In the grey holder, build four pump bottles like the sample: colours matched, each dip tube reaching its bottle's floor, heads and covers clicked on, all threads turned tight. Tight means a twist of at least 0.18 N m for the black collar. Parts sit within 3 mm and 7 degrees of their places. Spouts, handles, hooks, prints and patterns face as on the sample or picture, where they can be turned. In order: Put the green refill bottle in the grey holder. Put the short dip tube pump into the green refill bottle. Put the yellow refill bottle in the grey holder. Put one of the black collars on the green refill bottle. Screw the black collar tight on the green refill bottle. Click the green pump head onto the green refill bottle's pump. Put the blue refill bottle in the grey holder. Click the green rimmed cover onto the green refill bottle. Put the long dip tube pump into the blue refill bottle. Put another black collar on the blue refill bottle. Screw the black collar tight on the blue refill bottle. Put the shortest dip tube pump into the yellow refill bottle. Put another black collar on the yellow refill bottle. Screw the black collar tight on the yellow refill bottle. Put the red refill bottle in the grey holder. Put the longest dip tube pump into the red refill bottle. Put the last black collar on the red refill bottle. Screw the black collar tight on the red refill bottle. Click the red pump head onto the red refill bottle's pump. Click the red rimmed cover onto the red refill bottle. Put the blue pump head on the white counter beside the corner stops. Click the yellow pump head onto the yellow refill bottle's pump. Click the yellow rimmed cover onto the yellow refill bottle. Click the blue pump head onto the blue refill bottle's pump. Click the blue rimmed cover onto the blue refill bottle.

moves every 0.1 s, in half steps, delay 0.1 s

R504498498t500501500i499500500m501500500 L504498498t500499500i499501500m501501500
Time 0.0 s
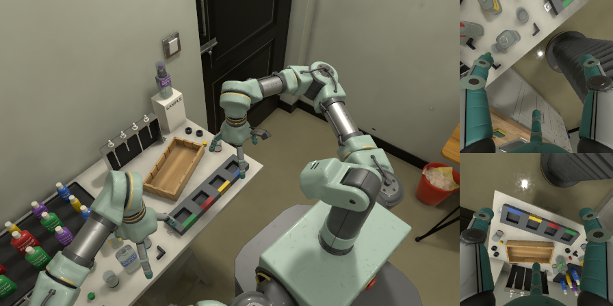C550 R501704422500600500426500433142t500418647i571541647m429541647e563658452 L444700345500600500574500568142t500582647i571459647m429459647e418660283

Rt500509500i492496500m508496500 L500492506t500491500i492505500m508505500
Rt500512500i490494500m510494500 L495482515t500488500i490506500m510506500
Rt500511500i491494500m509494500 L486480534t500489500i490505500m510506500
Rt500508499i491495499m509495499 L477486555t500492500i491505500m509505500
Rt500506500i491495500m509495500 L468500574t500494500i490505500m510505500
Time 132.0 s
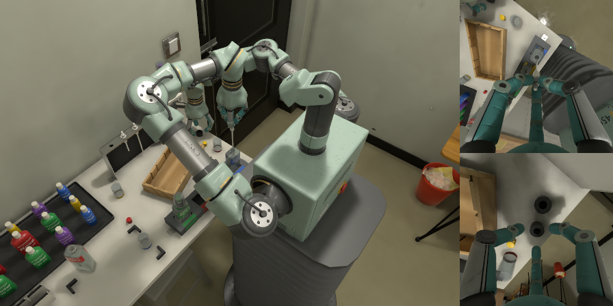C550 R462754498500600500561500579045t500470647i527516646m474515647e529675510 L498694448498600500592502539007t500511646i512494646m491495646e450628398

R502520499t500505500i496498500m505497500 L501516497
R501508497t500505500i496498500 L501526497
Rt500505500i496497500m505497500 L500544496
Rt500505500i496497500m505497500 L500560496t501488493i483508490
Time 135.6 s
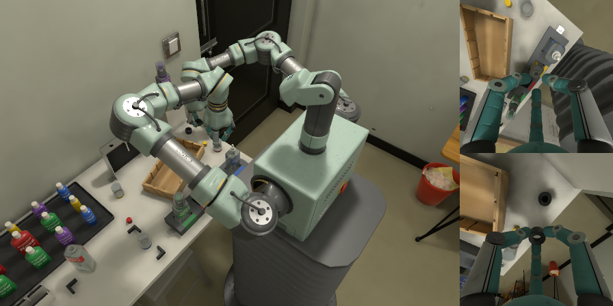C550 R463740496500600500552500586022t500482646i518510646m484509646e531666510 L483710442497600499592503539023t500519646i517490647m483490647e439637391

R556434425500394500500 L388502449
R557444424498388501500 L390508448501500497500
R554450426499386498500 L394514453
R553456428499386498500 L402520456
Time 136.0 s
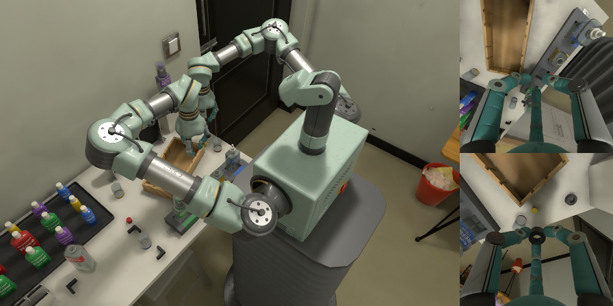C550 R471730485500600501503499600022t500482646i518510646m484509646e536655511 L466710434499600500592501539023t500520646i517490647m482490647e430639372

R552458431499388498500 L423524465
R553460430497388499500 L446524475
R556460427497388499500 L475516487
R559462424499388498500i486490492 L491508495
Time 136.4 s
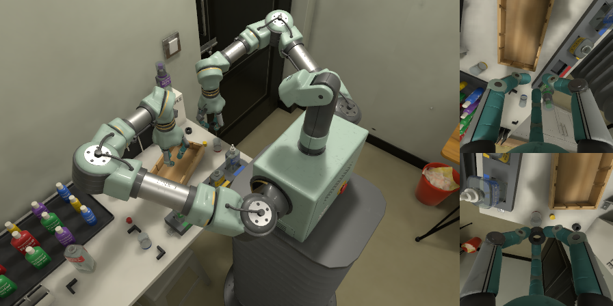C550 R481721471500600500432500573022t500482646i518510646m484509646e538647510 L448714426500600500592500539024t500520646i517490647m482490647e426643361

R561464418499392498500 L502500499
R561468418499400498500 L504498498500500500500
R557478424497418499500
R548492437498438501500
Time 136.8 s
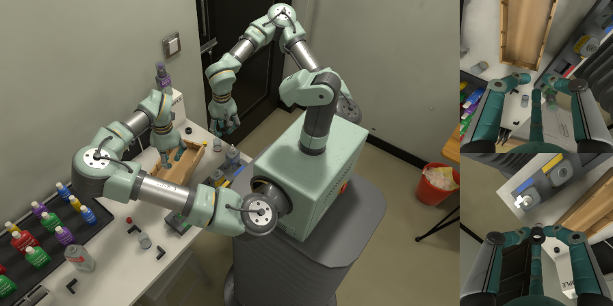C550 R491715457501600500401501516022t500481646i518510646m485509646e538641507 L447716426500600500592500539024t500520646i517490647m482490647e426644360

R531510459498464501500
R516522480500484500500 L503498501
R507520495
hold
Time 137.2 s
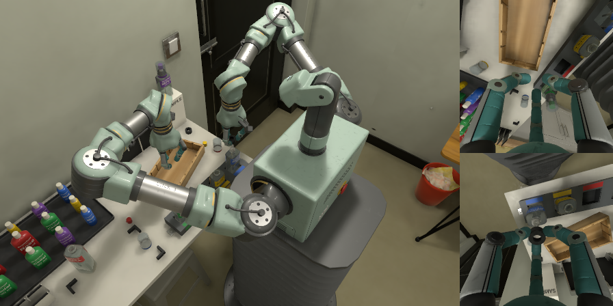C550 R497716449500600500401500487022t500481646i518510646m485509646e535640505 L447716426500600500592500539024t500520646i517490647m482490647e426644360

hold
hold
hold
hold
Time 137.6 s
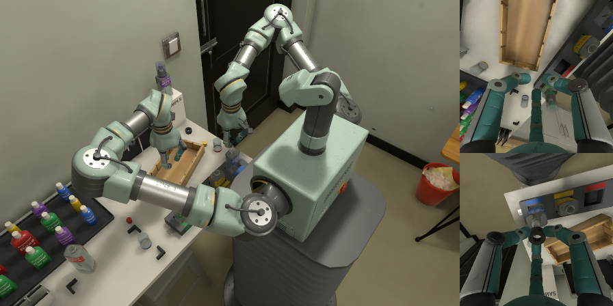C550 R497717449501600500401501487022t500481646i518510646m485509646e535641505 L447716426500600500592500539024t500520646i517490647m482490647e426644360

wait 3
R502500499i485491492m515491492 L503496501
R503500501 L505496502
hold
L504498500
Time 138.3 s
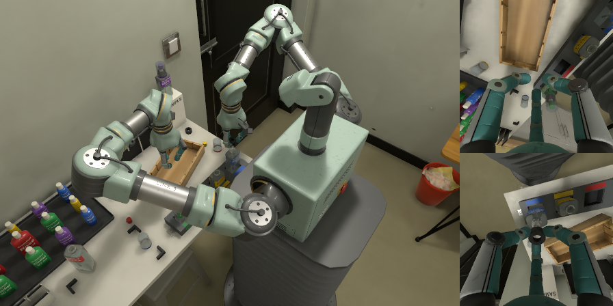C550 R497717449501600500401501487022t500481646i518510646m484509646e535641505 L447716426500600500592500539024t500520646i517490647m482490647e426644360

hold
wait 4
R503506497499500498500
R503516497497498499500
R503528497497490499500
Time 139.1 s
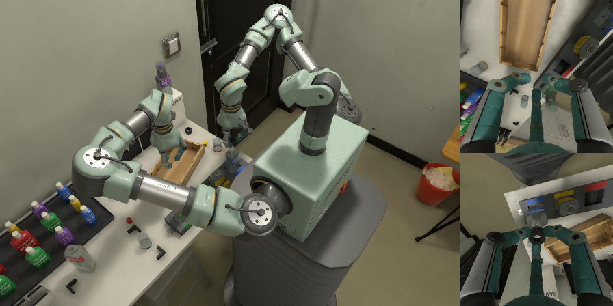C550 R497718449501600500401501487022t500481646i518510646m484509646e535641505 L447716426500600500592500539024t500520646i517490647m482490647e426644360

R504534498499480498500
R504534498500472500500
R502530499500470500500
R502522499500470500500
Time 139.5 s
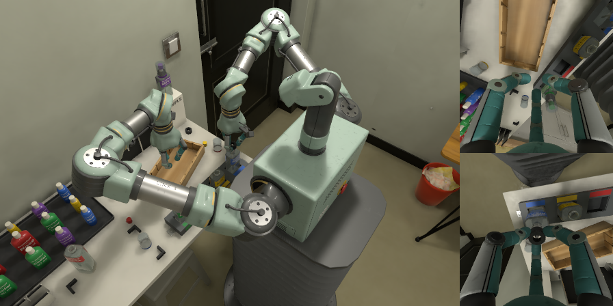C550 R497724449502600499403502478022t500481646i518510646m484509646e533645506 L447716426500600500592500539024t500520646i517490647m482490647e426644360

R502518499500472500500
R501510497500480500500
hold
hold
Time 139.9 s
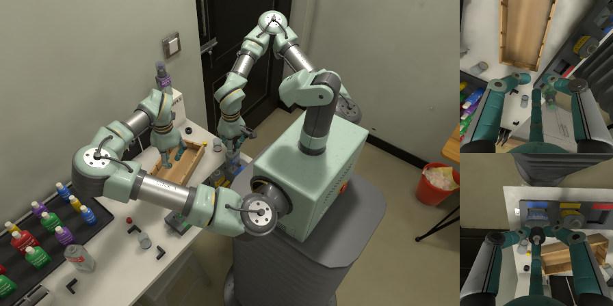C550 R497727449502600499408502462022t500481646i518510646m484509646e532647506 L447716426500600500592500539024t500520646i517490647m482490647e426644360

hold
R504500500500524500500
R504500500500550500500
R504500500500586500500
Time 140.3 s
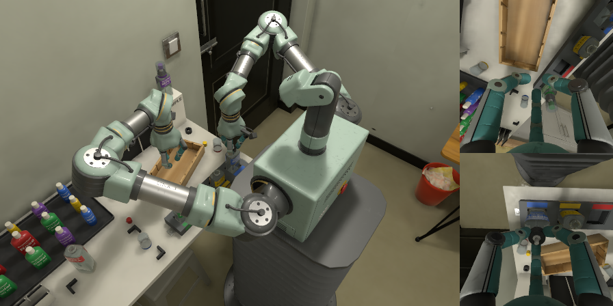C550 R497727449502600499406502466022t500481646i518510646m484509646e531647506 L447716426500600500592500539024t500520646i517490647m482490647e426644360

R504500498500612500500
R504500498500630500500
R504502498500634500500
R504500498500636500500
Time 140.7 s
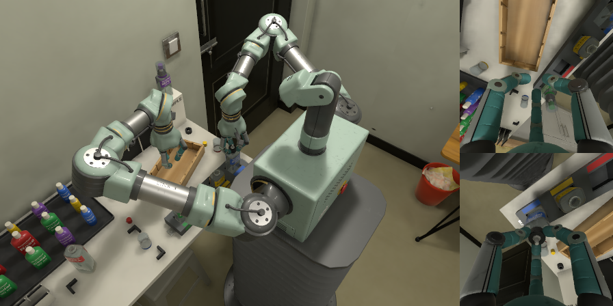C550 R498727449501600498405502531022t500481646i518510646m484509646e532650507 L447716426500600500592500539024t500520646i517490647m482490647e426644360

R504502498500636500500
R504500498500636500500
R503502497502636499500e498536512
R503500497502636499500
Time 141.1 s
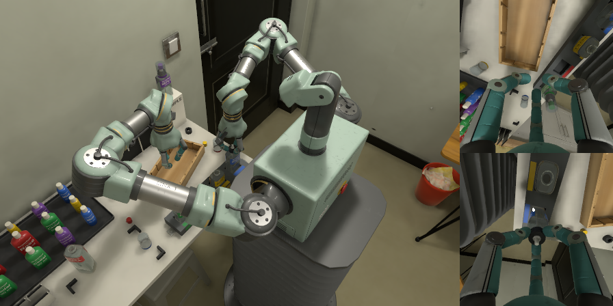C550 R498727449500600498456502590022t500481646i518510646m484509646e533654509 L447716426500600500592500539024t500520646i517490647m482490647e426644360

R503502497502636499500
R503500497500636500500
R503500497500636500500
R501500497500636500500
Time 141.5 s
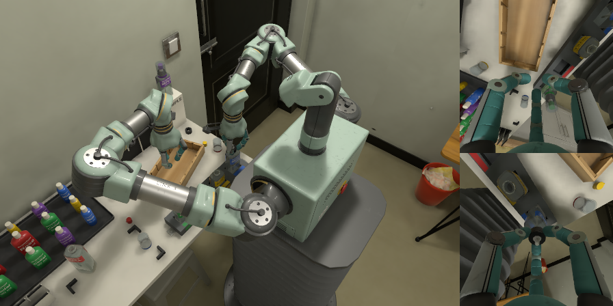C550 R498727448499600499535502594022t500482646i518510646m484509646e531660510 L447716426500600500592500539024t500520646i517490647m482490647e426644360

R501502497500636500500
R501502497502636499500t500513494i485492493m514491493
R501500497502636499500e488544498
R499502498502634499500
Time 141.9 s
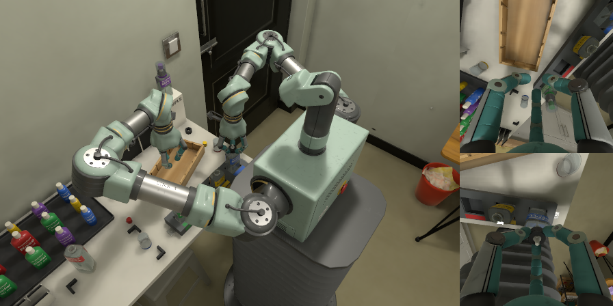C550 R498727448498600500588502548022t500481646i518510646m484509646e530666510 L447716426500600500592500539024t500520646i517490647m482490647e426644360

R500502500500636500500
R500500500500636500500
R502500499500636500500
R502502499502636499500
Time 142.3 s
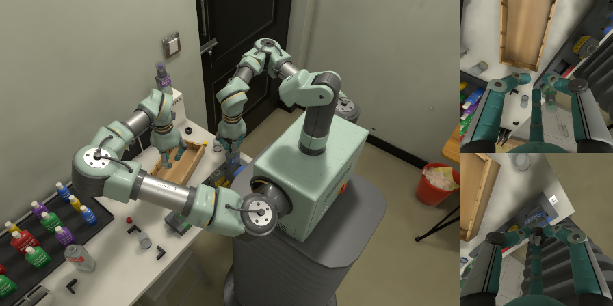C550 R497728448499600501592501460022t500482646i518510646m484509646e529673510 L447716426500600500592500539024t500520646i517490647m482490647e426644360

R503502501502636499500
R503502501500636500500
R503500501500636500500
R503500501500636500500e497552493
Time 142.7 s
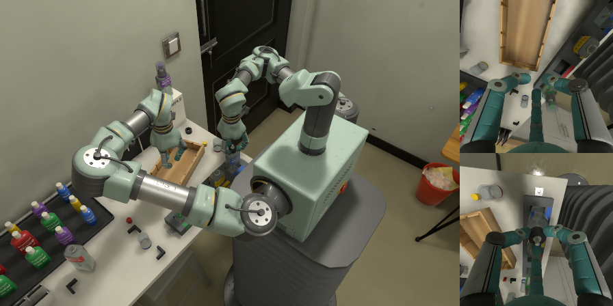C550 R497728448500600501535501406022t500482646i518510646m484509646e527680509 L447716426500600500592500539024t500520646i517490647m482490647e426644360

R503502501502636499500e498544494
R503502501500636500500
R504502500500628500500i484492492m514490492
R504500498500590500500
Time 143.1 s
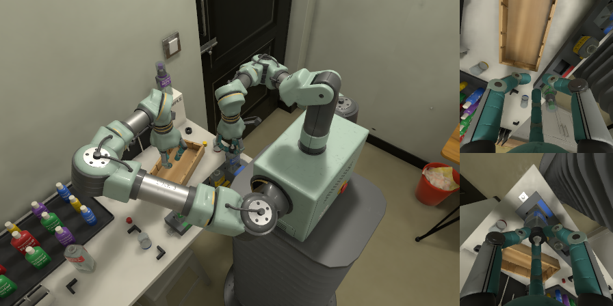C550 R497728449501600501465501406022t500482646i518510646m484509646e527687508 L447716426500600500592500539024t500520646i517490647m482490647e426644360

hold
R502500499
R502500499500504500500
hold
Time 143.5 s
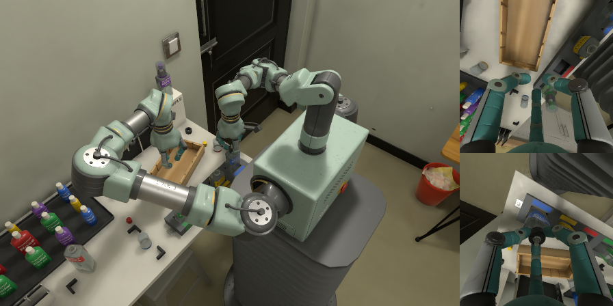C550 R497728449501600500432501426022t500482646i518510646m484508646e527691507 L447716426500600500592500539024t500520646i517490647m482490647e426644360

hold
R502500499500496500500t500509496i489494495m511494495
R502500499500490500500t500503499i496498499m504498499
R504500498500476500500t500499500i501500500m499500500
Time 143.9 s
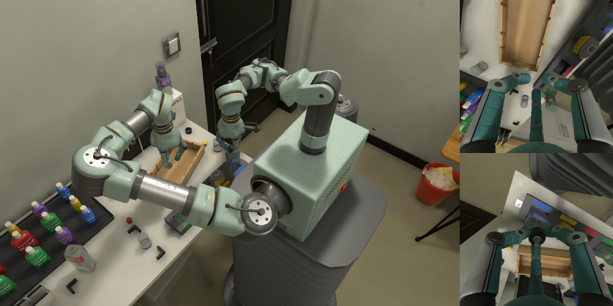C550 R497728449501600500433501426022t500481646i518511646m484508646e527691507 L447716426500600500592500539024t500520646i517490647m482490647e426644360

R504500498500458500500t500498500i502501500m498501500
R504500498498424501500t500497500i503501500m498502500
R504498498499396503500t500497500i503502500m498502500
R506498498499376503500i502501500
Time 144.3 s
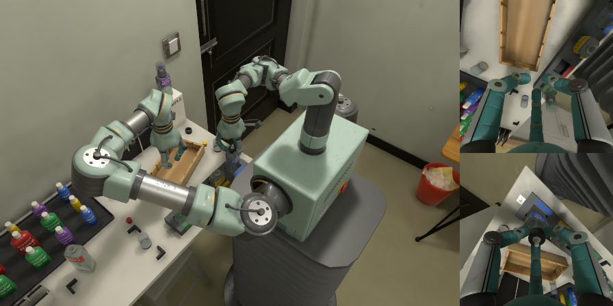C550 R497728449501600500459501409028t500478646i520512646m481510647e527689508 L447716426500600500592500539024t500520646i517490647m482490647e426644360

R506496498499368503500t500498500i501500500m497502500
R504498498500366500500
R502496499500366500500t500499500m498502500
R502498499500368500500t500499500
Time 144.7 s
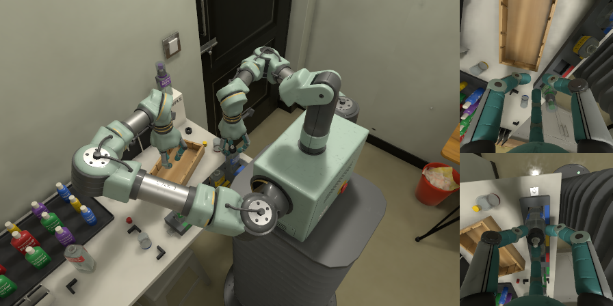C550 R498728448500600500527500404032t500476646i522512646m479511647e528681510 L447716426500600500592500539024t500520646i517490647m482490647e426644360

R502496499500368500500
R502498499500368500500
R502498499500366500500
R502498499498366501500
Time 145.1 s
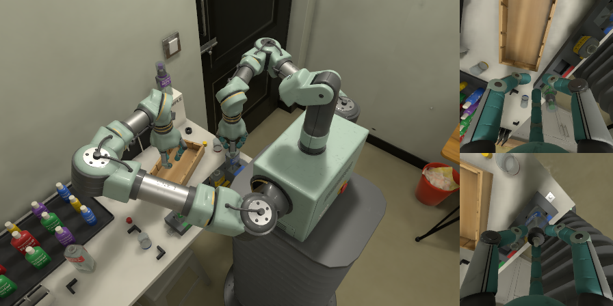C550 R497728448500600500588500453034t500475646i522512646m478512647e529673510 L447716426500600500592500539024t500520646i517490647m482490647e426644360

R502498499498366501500
R504496498500368500500
R504498498500368500500
R504496498500368500500
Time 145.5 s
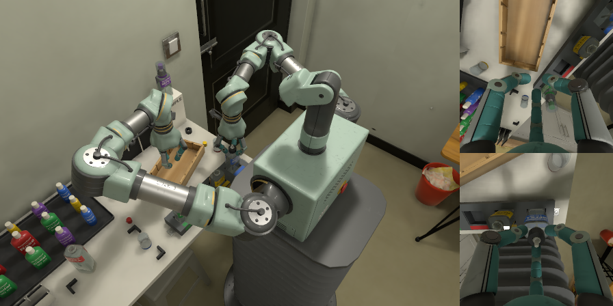C550 R497728448500600500591500541034t500475646i522512646m478512647e530666510 L447716426500600500592500539024t500520646i517490647m482490647e426644360

R502498499500366500500
R502498499500366500500
R502498499500366500500
R502498499500368500500
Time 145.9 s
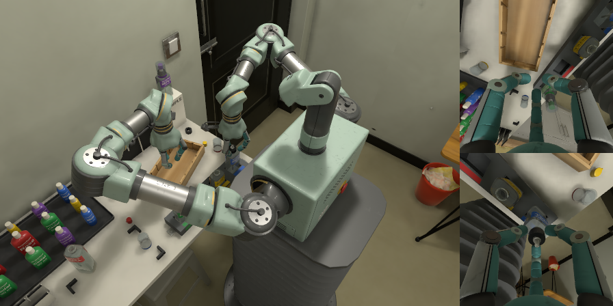C550 R497728448500600500533500594034t500475646i522512646m478512647e530659509 L447716426500600500592500539024t500520646i517490647m482490647e426644360

R502498499498368501500
R502498499498366501500
R504498500500366500500
R504496500500366500500
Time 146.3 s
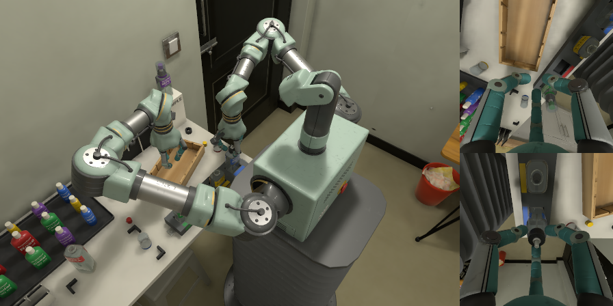C550 R497728448500600500455500589034t500475646i522512646m478512647e531654508 L447716426500600500592500539024t500520646i517490647m482490647e426644360

R504498498500366500500
R502498499500366500500
R502498499500366500500
R502496499500368500500
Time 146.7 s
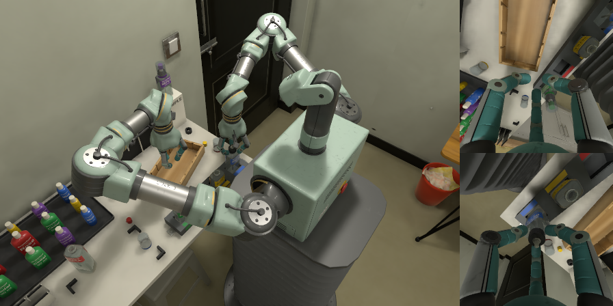C550 R497728448500600500404500528034t500475646i522512646m478512647e531649506 L447716426500600500592500539024t500520646i517490647m482490647e426644360

R501498497500374500500
R502498499500412500500
hold
R502498499500488500500
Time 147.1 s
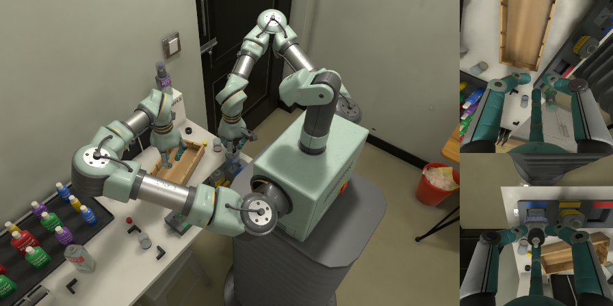C550 R497728448500600500407500462034t500475646i522512646m478512647e531645505 L447716426500600500592500539024t500520646i517490647m482490647e426644360

R502498499
hold
Rt500504500i497499500m504498499
R504498498500506500500i497498500m505497499
R504498498500510500500t500505500i497498500m505498500
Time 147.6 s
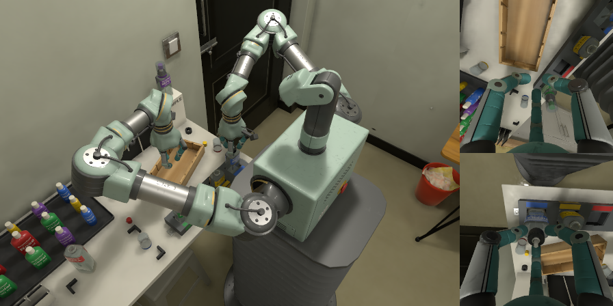C550 R497728448500600500408500460033t500476646i521512646m478512647e531645505 L447716426500600500592500539024t500520646i517490647m482490647e426644360

R504498498500516500500t500505500i497498500m504498500
R502498499500526500500t500505500i496498500m501499500
R502498499500560500500t500501500i500501500
R502498499500598500500t500505497i494497497m507495496
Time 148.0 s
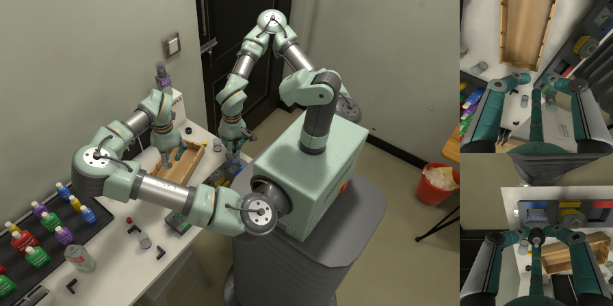C550 R497728448500600500405500468025t500480647i518510647m482511647e531645505 L447716426500600500592500539024t500520646i517490647m482490647e426644360

R502498499500624500500t500509495i488493494m513492493
R502498499500634500500m512492494
R502498499500636500500i489494495
R504498498500636500500
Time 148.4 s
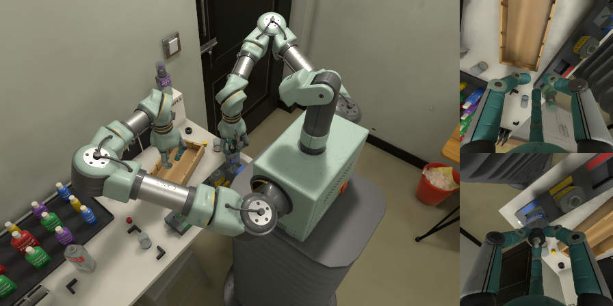C550 R497728448500600500405501533023t500481646i518510646m484510646e531649506 L447716426500600500592500539024t500520646i517490647m482490647e426644360

R504498498500636500500t500510496i487494494m512492494
R504498498502636499500t500508496i489495495m510493495
R502498499502636499500t500509496i488494494m511493495e497538508
R502498499502636499500t500510496i487493494m512492494
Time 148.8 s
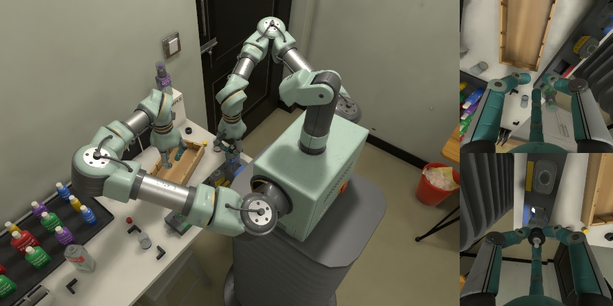C550 R497728448500600499460501592023t500481646i518510646m484510646e531654508 L447716426500600500592500539024t500520646i517490647m482490647e426644360

R502498499501636502500t500508497i489495495m510493495
R503498501501636502500t500509497i488495495m511492495
R504500498500636500500t500510496i487494494m513492494
R504500498500634500500t500512495i485493493m514491493
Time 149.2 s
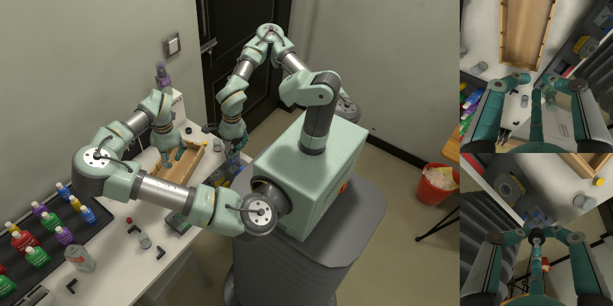C550 R497728448500600500531500595023t500481646i517510646m484510646e531660509 L447716426500600500592500539024t500520646i517490647m482490647e426644360

R502498499500634500500t500510495i487493493m513492493
R502498499502636499500t500512494i485492492m514491492
R502498499502636499500m515490492
R503498497500636500500
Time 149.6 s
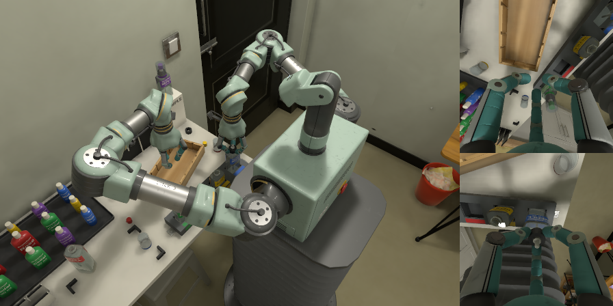C550 R497728449500600500594500533022t500482646i517510646m484510646e530666510 L447716426500600500592500539024t500520646i517490647m482490647e426644360

R504498498500636500500
R504498498500636500500
R502498499502636499500t500510495i486493493m513491493
R502498499502634499500t500509496i488494494m512492494
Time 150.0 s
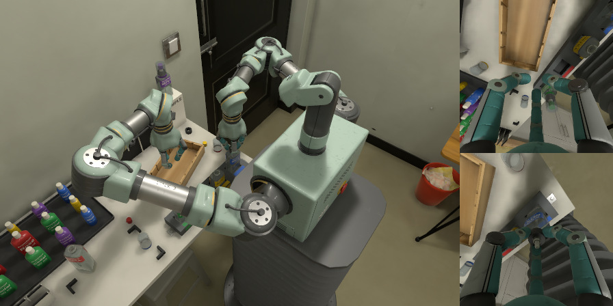C550 R498728448500600499588500453022t500482646i517510646m484510646e530673510 L447716426500600500592500539024t500520646i517490647m482490647e426644360

R502498499500634500500t500508497i490495495m510493495
R504500498500636500500
R504500498500636500500e494552492
R502500499502636499500t500509496i489494495m511493494
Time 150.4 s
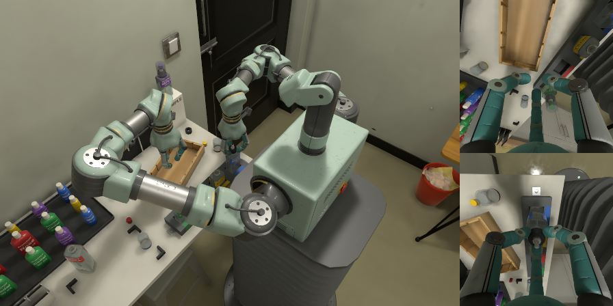C550 R497728448500600500536500407023t500481646i517510646m483510646e529680510 L447716426500600500592500539024t500520646i517490647m482490647e426644360

R502498499500636500500t500511495i487493494m513492493
R502498499500628500500t500509496i489494495m511493495 L502496499
R503498497500590500500
Ri489495495m510493495
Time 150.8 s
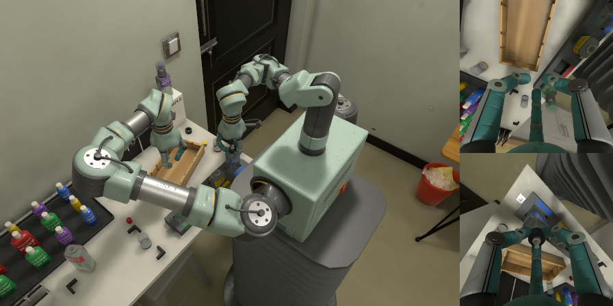C550 R497729449500600500447500415023t500481646i517510646m484510646e528689508 L447716426500600500592500539024t500520646i517490647m482490647e426644360

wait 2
R502498499500500500500
Rt500506497i492496496m508495496
R502498499500496500500t500502499i497499499m503498499
R502498499500488500500t500499500i501500500m499500500
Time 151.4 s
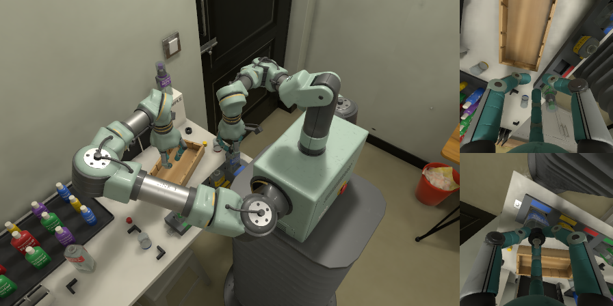C550 R497729448500600500431500427023t500481646i517510646m483510646e527690508 L447716426500600500592500539024t500520646i517490647m482490647e426644360

R502498499500474500500t500498500i502501500m498501500
R503498501500456500500t500497500i503502500m497502500
R503498501500426500500t500497500
R504498498500396500500t500497500m498502500
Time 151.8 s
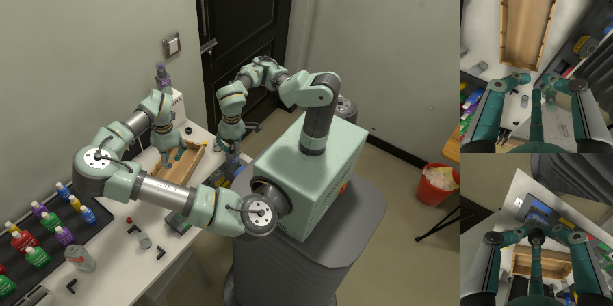C550 R497729448500600500439500421027t500479646i519511646m481510647e527689508 L447716426500600500592500539024t500520646i517490647m482490647e426644360

R504496498500376500500m498501500
R504496498498370501500
R502496499498368501500t500499500i501500500
R502498499498368501500
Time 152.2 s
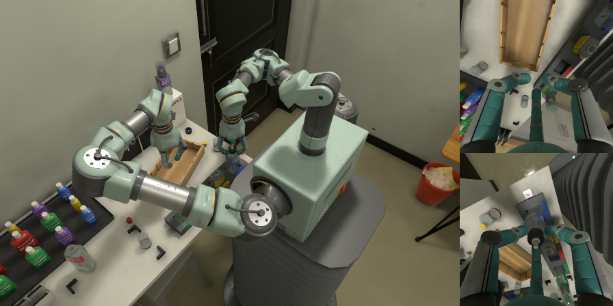C550 R497729448500600500506500400033t500476646i521512646m479512647e528682510 L447716426500600500592500539024t500520646i517490647m482490647e426644360

R502498499500368500500e507462506
R502498499500370500500
R502498499500370500500
R502496499498368501500
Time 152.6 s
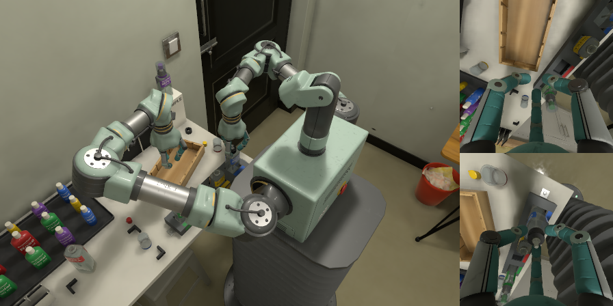C550 R497729448501600500576499435034t500475646i522512646m478512647e529675510 L447716426500600500592500539024t500520646i517490647m482490647e426645360

R504498498498368501500
R504498498498368501500
R504498498501368502500
R502496499501368502500
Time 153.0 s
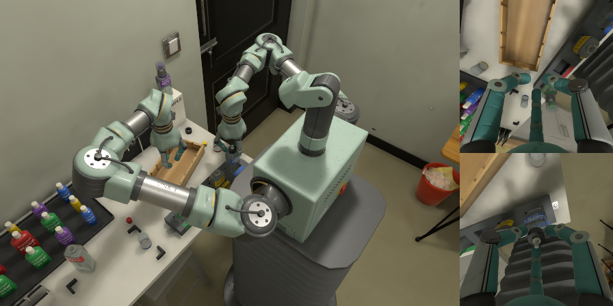C550 R498729448501600500600499509034t500475646i522512646m478512647e530668510 L447716426500600500592500539024t500520646i517490647m482490647e426644360

R502498499500368500500
R502498499500370500500
R502498499498370501500
R502498499498368501500
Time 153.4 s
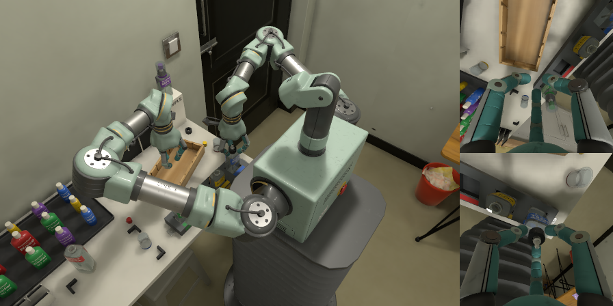C550 R497729448500600500563500578034t500475646i522512646m478512647e530661509 L447716426500600500592500539024t500520646i517490647m482490647e426644360

R502498499500368500500
R502498499500368500500
R504496498500368500500
R504498498500368500500
